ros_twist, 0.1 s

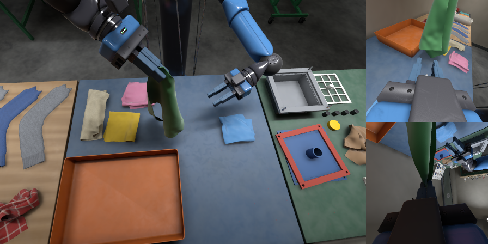R 487 -26 392, 35 75 -55, -92 38 -8, 5. L 433 148 198, 43 -83 -34, -89 -46 -1, 29. Base. Camera 738 10 704, -39 5 -92, 0 100 6

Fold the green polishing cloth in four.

right_twist: {linear: {x: 0.000, y: 0.000, z: 0.000}, angular: {x: 0.00, y: 0.00, z: 0.00}}
right_gripper: {position: 0.000}
left_twist: {linear: {x: 0.000, y: 0.000, z: 0.000}, angular: {x: 0.00, y: 0.00, z: 0.00}}
left_gripper: {position: 0.029}
cmd_vel: {linear: {x: 0.000, y: 0.000}, angular: {z: 0.00}}
